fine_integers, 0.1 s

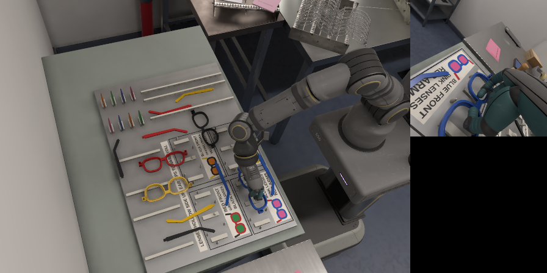R 459 55 40, 0 0 -100, 0 100 0, 11, tips 14 22 91, 15 55 92, 5 37 53. Base. Camera 833 413 1088, -25 -46 -85, -93 36 9
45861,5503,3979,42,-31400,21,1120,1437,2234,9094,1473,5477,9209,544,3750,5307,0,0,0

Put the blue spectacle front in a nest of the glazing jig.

46446,8045,4037,26,-31430,-25,0,1536,2842,8840,1579,4820,8944,543,3700,5373,-14,5,2
